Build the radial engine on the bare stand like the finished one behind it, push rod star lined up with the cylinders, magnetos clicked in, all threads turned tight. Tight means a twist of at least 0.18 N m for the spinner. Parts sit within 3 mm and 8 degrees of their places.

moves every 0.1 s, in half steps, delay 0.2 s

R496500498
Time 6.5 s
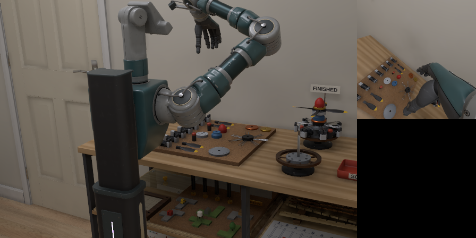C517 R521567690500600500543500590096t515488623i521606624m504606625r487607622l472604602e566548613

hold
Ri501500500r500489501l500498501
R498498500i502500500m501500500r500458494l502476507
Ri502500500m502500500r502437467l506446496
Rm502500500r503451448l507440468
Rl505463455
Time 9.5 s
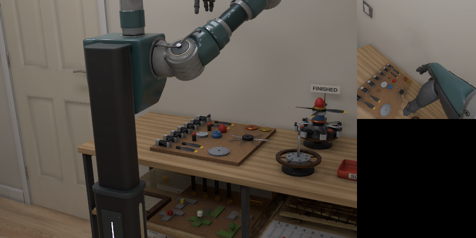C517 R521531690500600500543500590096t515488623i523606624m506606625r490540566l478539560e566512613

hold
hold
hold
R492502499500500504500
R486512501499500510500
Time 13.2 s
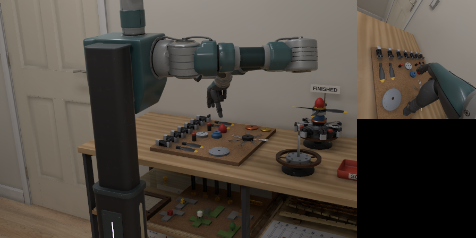C517 R529624673503600508476493597096t515488623i523606624m506606625r490540566l478539560e587559585

hold
hold
hold
hold
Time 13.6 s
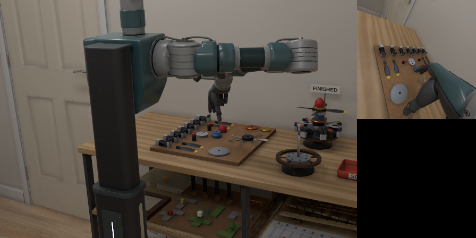C517 R529627668499600500482500598096t515488623i523606624m506606625r490540566l478539560e587560584

R496498500
R494496500
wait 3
R488504505500502498500t500504501i500493501m500496500
R473510510500506498500t500509501i500488501m500491500
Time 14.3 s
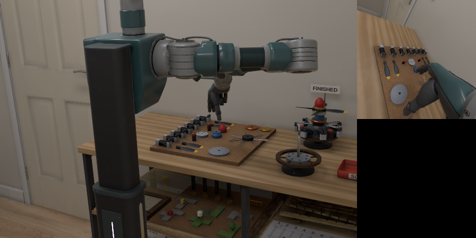C517 R529626669500600500482500598096t515488623i523606624m506606625r490540566l478539560e587560584

R454518519500512500500t500511501i500486501m500488500
R440526528500518500500t500513500i501488500m500488500
R421534536500526500500t500512500i501489500m500488500e475538612
R404540543500534498500t500512500i500489500m500488500e455550641
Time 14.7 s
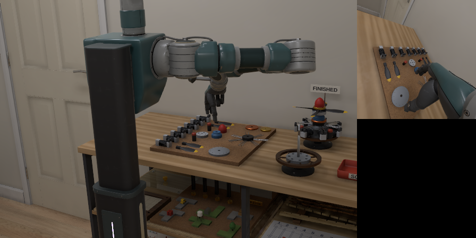C517 R526628670500600500485500599088t515495624i523595626m506600625r490540566l478539560e587562591

R392544548502540498500t500512500i500496500m500488500e432566651
R388546550502544500500t500505500i500495500m500495500e411574646
R388546548502546500500t500503500m500495500e394576632
R392546546500544498500t500502500i500498500m500498500e383572613
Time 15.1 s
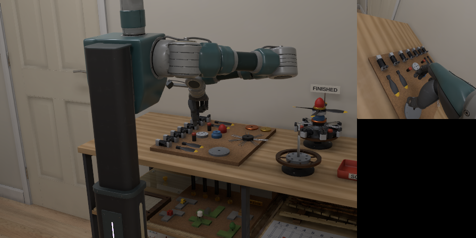C517 R507636679500600499509501600055t515512624i524581626m506582625r490540566l478539560e578572618

R398544542500538498500t501516498i499493499m500491498r500500498l501500498e383566589
R411542537502532500500t500501500i500499500m500499500r500500499l501500500e395554564
R432542529502524500500t500498500r500500501
R450540520500516500500t499494501r500500501
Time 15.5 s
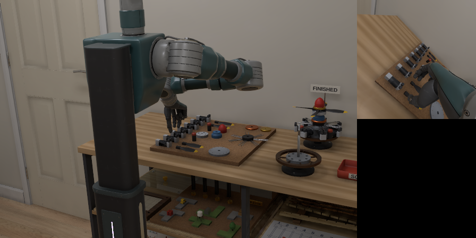C517 R485646689500600499538501592043t515519624i524576625m506576625r490540566l479539560e555587642

R473532512500508498500
R488522503
R496512500
hold
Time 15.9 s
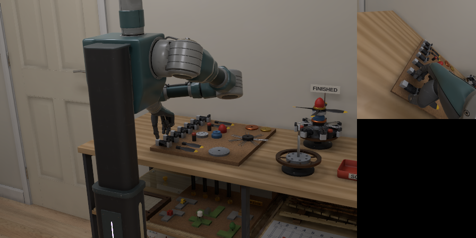C517 R474654694501600499550500587045t515517625i524577626m506577625r490540566l479539560e541595648

hold
hold
R506512498502500504500t500507500i500494500m500495500
R512522499504500506500
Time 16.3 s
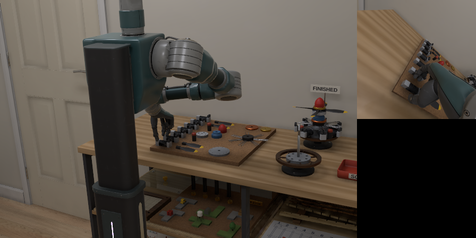C517 R474656694501600499550500587045t515517625i524577626m506577625r490540566l479539560e540596648

R512528497t500506500i500494500m500495500
R504524498t500505500i500494500m500495500
R496522498t500505500i500494500m500495500e498504500
R494516500t500505500i500494500m500495500
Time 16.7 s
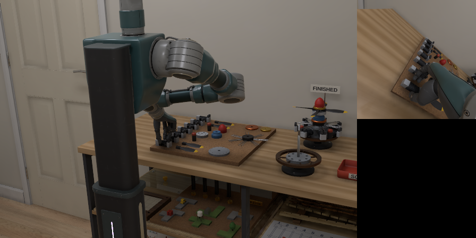C517 R476660694498600501550500587032t515524625i524570626m506571625r490540566l479539560e542597646

R498508500t500505500i500494500m500495500
R498504500t500501500i500499500m500495500
Rm500495500
Rt500507498i499495499m500498499l500500499
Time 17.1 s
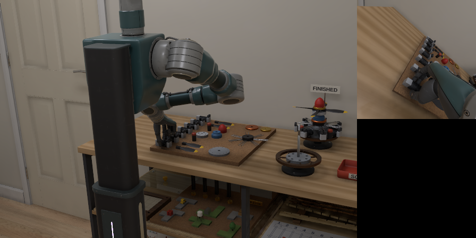C517 R476662694498600501550500587023t515527625i524564626m506565626r490540566l479539560e542598646

R498502498t501516495i499490497m500495497r500500497l500500498
Rt502523493i498487496m500492496l500500497
R498498498t502523492m500491496r500500497
R498488498r500500497l501500497
R500474498500498500500t502522493r500500497
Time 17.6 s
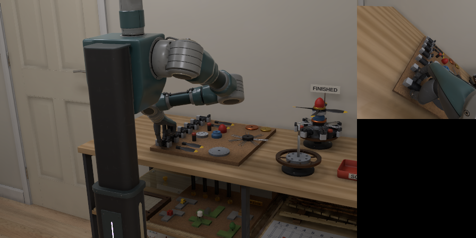C517 R476663694498600501550500587020t515529624i524563626m506564625r490540564l479539557e542598646

R511454493500488500500i498487496r500500497l501501498
R529444482500474500500r500500497l500500498
R561448469498452500500e600432457
R586462452496434500500r500501497l500500498e626418425
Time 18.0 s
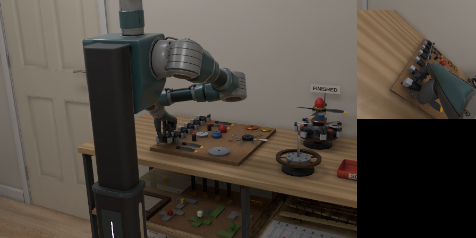C517 R477656693498600501545500589020t515529624i524563626m507564625r491540560l479540555e544596645

R598474445496424498500e632412398
R597486443496418498500e617414383
R592490447496416498500r499501499l500501499e593408385
R586494450496418498500e570402399
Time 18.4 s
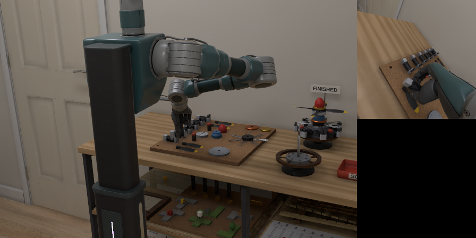C517 R495649684499600498500502600020t515529624i524563626m507564625r491541557l479540552e567581632

R576494456496422498500e544396429
R567494459498426498500t503522493r500502499l500501499
R554492470500440500500e494380502
R540494481500460500500e482396521
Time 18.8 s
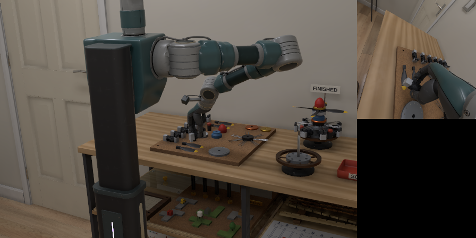C517 R512648674503600497446504584020t515529624i524563626m507564625r490542556l478541552e581562613

R529496488498474498500e478428526
R525498488498476496500e489462509
R521500488500476496500
R519500483500476498500
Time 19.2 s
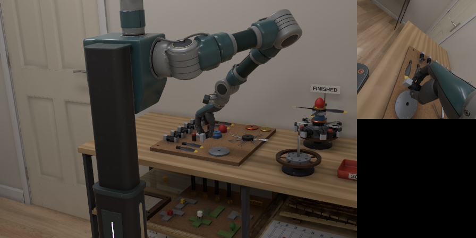C517 R520647670503600498425504566020t515529624i524563626m507564625r490543556l478541551e580543614

R519500481498476500500
R532498476498462498500e530576428
R549496468500444498500e526580420
R565494459500430498500e517556435
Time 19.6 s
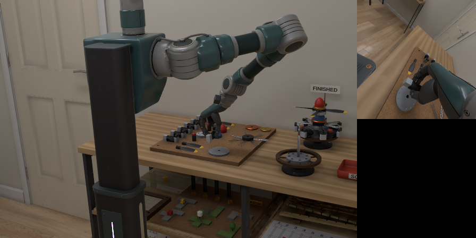C517 R525647667505600499416505554020t515529624i524563626m507564625r490543556l478541551e583546607

R572492455500420498500e509526463
R574492455502416496500e503510482
R578494454502416498500e501502490
R582492452502416498500e500494496
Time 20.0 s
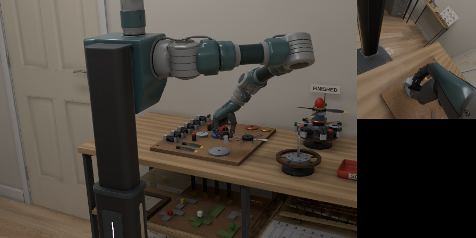C517 R539646659506600503400506505020t515529624i524563626m507564625r490543556l478541551e586557594

R584492450500416496500
R588492447502416496500
R594492445502414496500
R596492445502418498500
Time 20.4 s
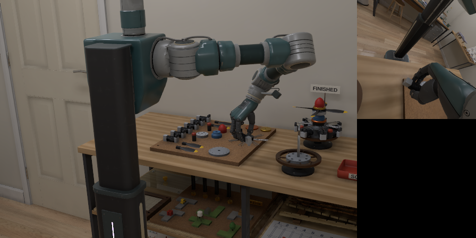C517 R556644650504600508414507449020t515529624i524563626m507564625r490543556l478541551e587557592

R594494447500426498500
R586500452500438498500
R571508459500452496500
R548516472500468496500
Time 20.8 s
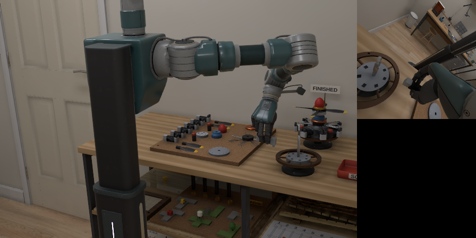C517 R576643639497599512453509412020t515529624i524563626m507564625r490543556l478541551e587557586

R525520486500482496500
R508516497
R500508500
hold
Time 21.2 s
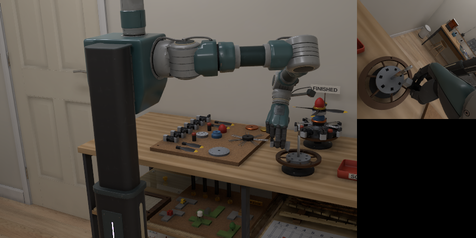C517 R585647634496599512471510405020t515529624i524563626m507564625r490543556l478541551e587558583

hold
hold
R498502500500502500500
R500506500
R502510498498504502500
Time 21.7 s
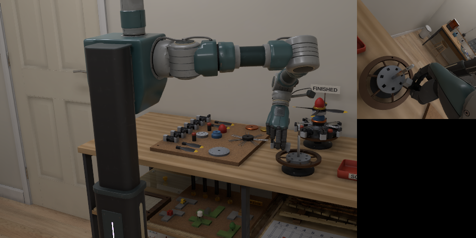C517 R585647634497599512472510405020t515529624i524563626m507564625r490543556l478541551e587558584

R504510498
R502508500
R498506500
R496506500
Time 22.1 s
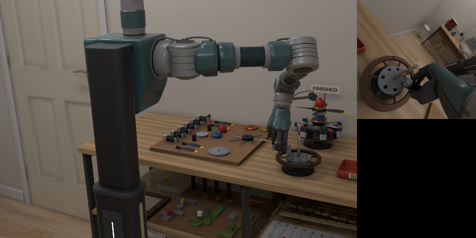C517 R586650634496599511469509405020t515529624i524563626m507564625r490543556l478541551e587559585

R496506498500502500500
R498506498500506500500
R498502498500512500500
R498500498498516500500
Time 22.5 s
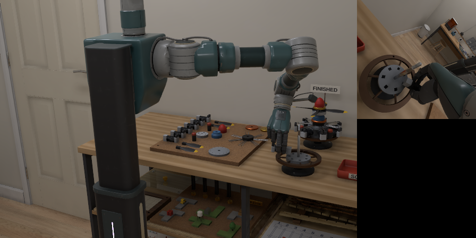C517 R586651634496599511469509405020t515529624i524563626m507564625r490543556l478541551e587560585

R498500498496514502500
R498502498492506501500
R498504502490494501500t505522493m499490496
R498506504488488501500
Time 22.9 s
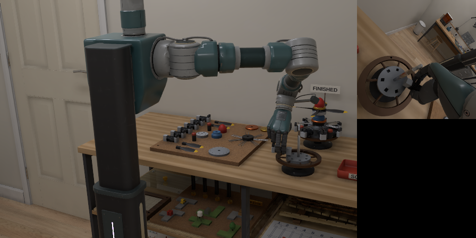C517 R586652634496599510460507408020t514529624i524563626m507564625r490543556l478541551e587560586

R498506504488488499500
R498506502492492499500
R498504502496496498500
R498502500
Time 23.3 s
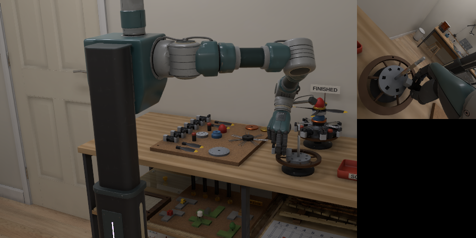C517 R586653635495600501467499406020t515529624i524563626m506564625r490543556l478541551e587562592

hold
hold
Rt504519494i499490497m499492497
R498498498t502508498i500496499m500497499
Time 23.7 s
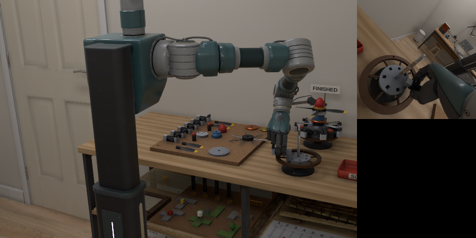C517 R586654635496600500467499405020t515529624i524563626m506564625r490543556l478541551e586562593

Rt500499500i500501500m501500500
Rt500499500m500501500
Rt500499500i499502500m500502500
Rt500498500i500502500m500502500
Rt500496500i500505500m500504500
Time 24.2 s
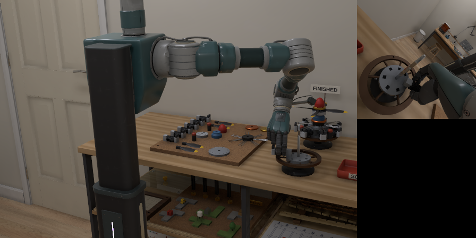C517 R586654635496600500467499405024t515526625i524565626m506565625r490543556l478541551e586562593

R496498500t500494500i500507500m500506500r500499502l500499501
Rt501496500m500504500r500498506l500498505
Rt501499500i500502499m500502500r500498504l500499504
Rt500498500i500502499m500502500r500499506l501499506
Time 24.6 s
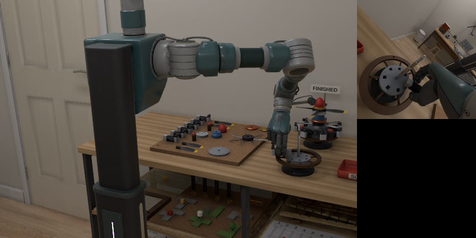C517 R586654635496600500467499406034t514522625i524571626m506571625r490542557l478541551e586562593

R498496500t500495500i500505500m500506500r500499505
R498490500i500505500l501499504
R496482500r500500502l500500502
R494468500500504500500l500500501
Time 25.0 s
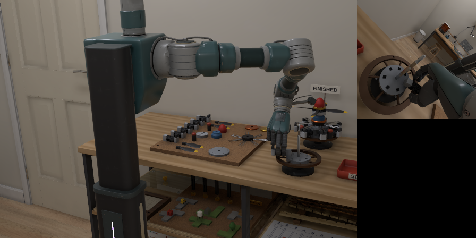C517 R586653635496600500467499405042t515518625i524575625m506575625r490540564l479539558e586562593

R488448505500516500500r500500501
R473438518500534500500
R443442538500552498500e502484500
R420458556500566498500e501490512
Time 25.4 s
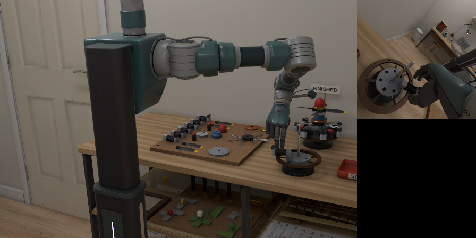C517 R585646636496600500460499408046t515516625i524577625m506577625r490540566l479539560e587560591

R405480567500576498500e499498516
R403500567500582500500e499506514
R407510563502584500500e500508506
R411514561502582500500
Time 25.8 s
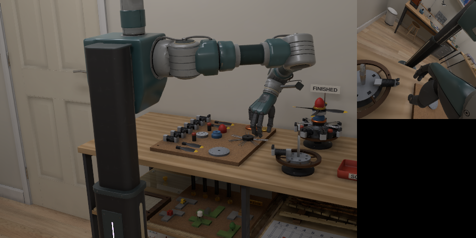C517 R569639647498600501423499437046t515516625i524577625m506577625r490540566l479539560e587558592

R413514558502582500500
R415514558502584500500
R418512556502584500500
R420512554502582498500e499492508
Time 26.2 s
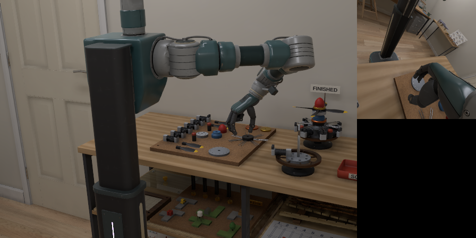C517 R553641658499600501402499482046t515516625i524577625m506577625r490540566l479539560e587559593

R422512554502582498500e498480522
R428510551502574498500e491464541
R445508536502554500500e491464543
R462504525504536500500e489462541
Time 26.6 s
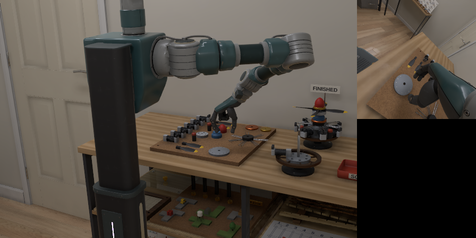C517 R538643669501600501408500540046t515516625i524577625m506577625r490540566l479539560e586558595

R471504518502528500500e487462541
R473502516502526500500e482458547
R471504516500526500500e480466549
R469504516500526500500e490494529
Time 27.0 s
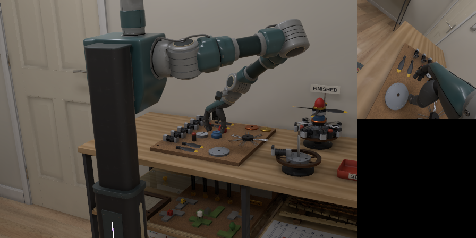C517 R528645676501600501426500568046t515516625i524577625m506577625r490540566l479539560e584549604

R460506519500534500500e506554500
R456508525500542500500
R456506531502548500500
R445506540502556500500
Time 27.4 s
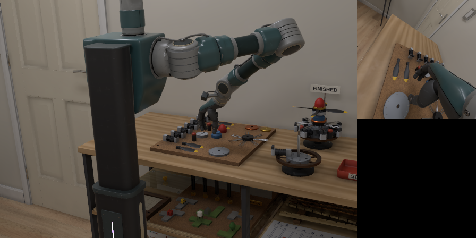C517 R523646679501600500439500579046t515516625i524577625m506577625r490540566l479539560e582549611

R428510551502568500500
R411512561502578500500
R402512569502584500500
R401514569502580500500e392572622
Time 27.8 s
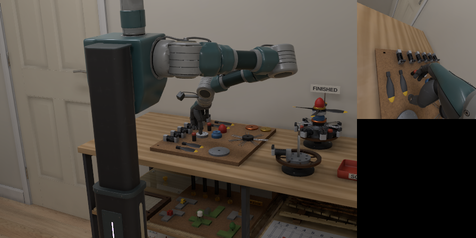C517 R510648688501600500481500598046t515516625i524577625m506577625r490540566l479539560e579569616

R405518563500570500500
R416520554500558500500
R433524539500544500500
R456524527502530498500
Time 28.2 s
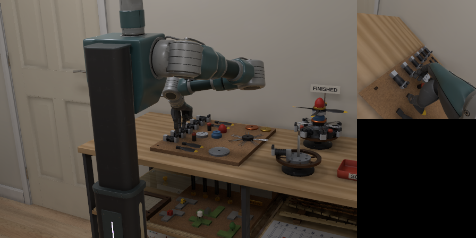C517 R491651702499600499533501594046t515516625i524577625m506577625r490540566l479539560e559585639

R477524512
R492518503
R498510500500500500500
hold
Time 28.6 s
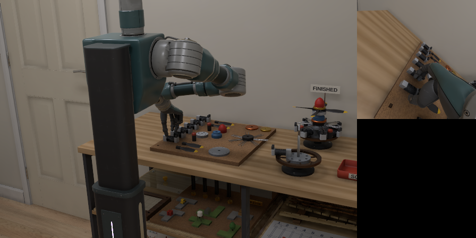C517 R483656707500600500550500587046t515516625i524577625m506577625r490540566l479539560e544592647

hold
hold
R498512498502500502500t500505500i500495500m500495500e502500498
R500524496
R500526496502500502500t500505500i500495500m500495500
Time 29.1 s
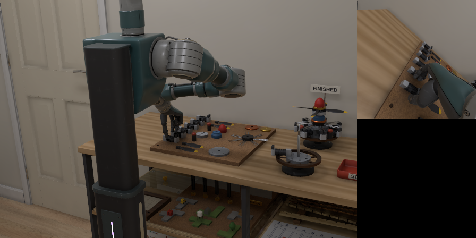C517 R483657707500600500550500587046t515516625i524577625m506577625r490540566l479539560e544593647

R498522498t500505500i500495500m500495500
R498514500t500504500i500495500m500495500
R498510500t500505500i500495500m500495500
Rt500505500i500495500m500495500
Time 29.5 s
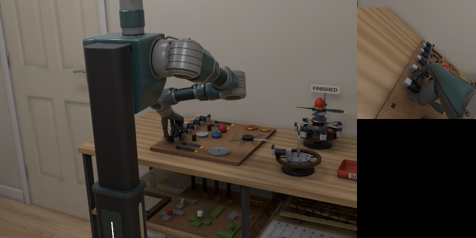C517 R483661707498600501550500587034t515522625i524571625m506571625r490540566l479539560e544595646

R496504498t500505500i500495500m500495500
Rt500505500i500495500m500495500
Rt500504499i500498500m500498499
Rt501512496i499495498m500495497r500500498l500500498
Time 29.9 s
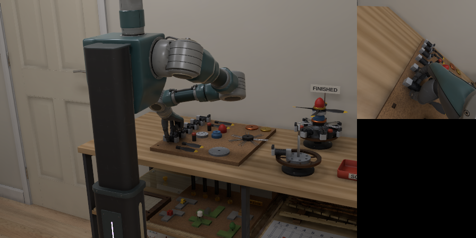C517 R483663707498600501550500587023t515527625i524565626m506565626r490540566l479539560e543595646

Rt502520494i498491497m499491496r500500497l501500497
R498500500t502521493i498490497m499490496r500500497
Rt502521493i499489497m499489496r500500497l501501497
Rr500500497
R500500500r500500497l500500498
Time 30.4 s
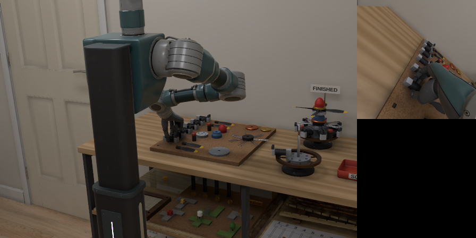C517 R483663707498600501550500587020t515529624i523564625m506564625r490540563l479539557e543596646

Rr500500497l500500498
hold
Rm500490496r500501497l500501498
hold
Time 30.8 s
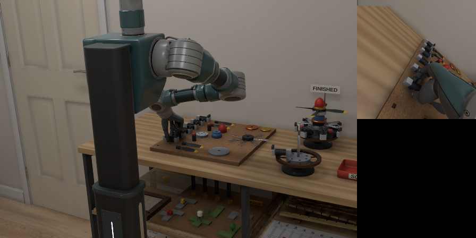C517 R483663707498600501550500587020t515529624i524564625m506564625r490540559l479540554e543596646

R498494500
R498482500r499501499l500501499
R504464494500496500500
R519448487500486500500e539464493
